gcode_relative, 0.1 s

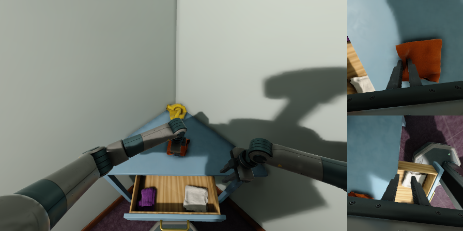R 383 -243 872, 0 24 -97, -100 2 0, 34. L 537 -19 814, 6 -1 -100, 99 -14 7, 15. Base. Head 0 49. Camera 132 -2 1596, 66 0 -75, 0 -100 0

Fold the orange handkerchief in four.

T2 G91 G1 X1.5 Y-0.2 Z0.2 A0.0 B0.0 C0.0 S11.1
